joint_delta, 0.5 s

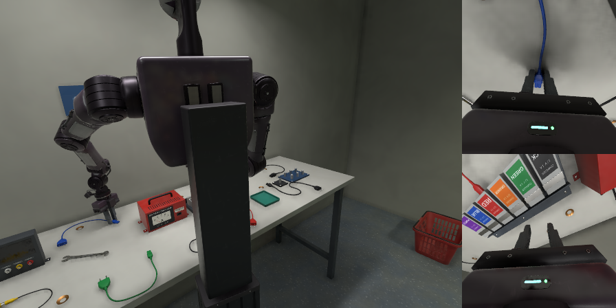R joints 13 3 -22 91 -27 -91 64, 519 -87 153, 23 -6 -97, 26 97 0, 34. L joints 65 34 -115 42 -51 19 -23, 509 362 13, -9 -11 -99, 76 -65 0, 18. Torso joints 944. Base. Camera -598 161 610, 89 -36 -29, -39 -92 -5

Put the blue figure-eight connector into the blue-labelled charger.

R499500500502500500500500 L543560519597465464517482 B500500500
